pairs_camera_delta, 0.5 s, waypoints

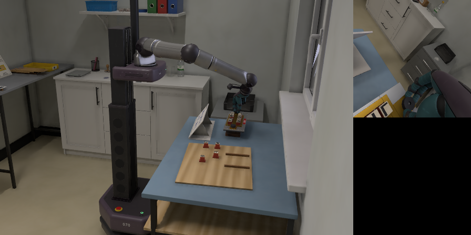R 352 -40 2102, -1 94 33, -20 -33 92, 18, tips 14 30 124, 25 63 126, 6 62 125, -10 41 57, -21 41 52. Base. Camera 750, 1 -94 -34

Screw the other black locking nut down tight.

position x=-1 y=+1 z=-1 rotation rx=+0.1 ry=+57.9 rz=+20.5 grip=-15 thumb thumb_x=+3 thumb_y=+16 thumb_z=-5 index index_x=-2 index_y=-10 index_z=-3 middle middle_x=+0 middle_y=-7 middle_z=-2 ring ring_x=-1 ring_y=+2 ring_z=-2 little little_x=+0 little_y=+1 little_z=-1 | base forward=+0 left=+0 turn_left=+0.0
